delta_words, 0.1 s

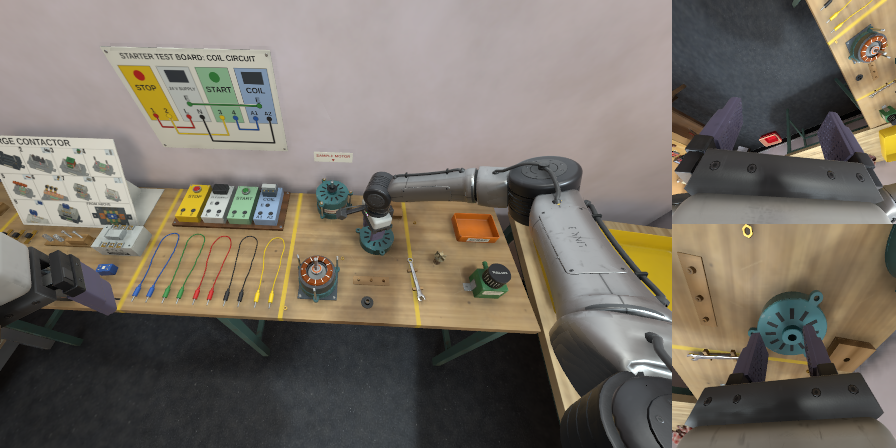R 114 673 465, 0 100 0, -32 0 95, 46. L -288 269 71, 0 100 0, 80 0 60, 94. Base. Camera 762, 0 81 59, 100 0 0

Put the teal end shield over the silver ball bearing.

R right 19 down 18 away 16 tipaway 0 L right 0 B500500500
